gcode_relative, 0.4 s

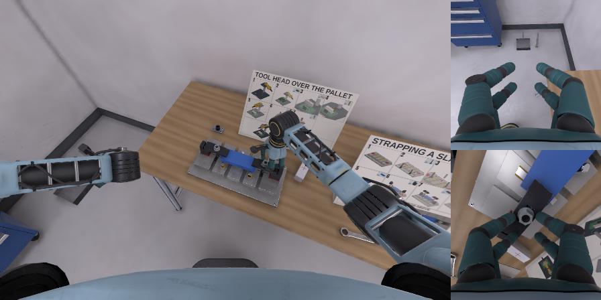R 502 -172 914, 0 0 -100, 97 25 0, 29, tips 18 -23 131, 19 23 131, -19 22 131, -19 -22 131. L 415 390 1029, 32 69 -65, 91 -42 0, 30, tips 18 23 131, 19 -23 131, -19 -23 131, -19 23 131. Base. Head 0 57. Camera 124 1 1587, 54 0 -84, 0 -100 0

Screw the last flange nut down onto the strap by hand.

T1 G91 G1 X9.6 Y11.6 Z-0.1 A-0.2 B0.1 C46.9 S29.4
T2 G91 G1 X0.0 Y0.0 Z0.0 A0.0 B0.0 C0.0 S30.0
